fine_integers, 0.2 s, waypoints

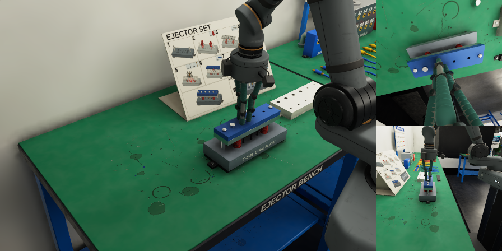R 491 -155 121, 0 0 -100, 25 -97 0, 15. Base. Camera 92 699 722, 47 -68 -56, -82 -57 0
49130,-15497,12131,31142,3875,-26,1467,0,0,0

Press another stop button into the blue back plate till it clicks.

49131,-15496,12331,31134,3882,-3,2486,-2,-6,1
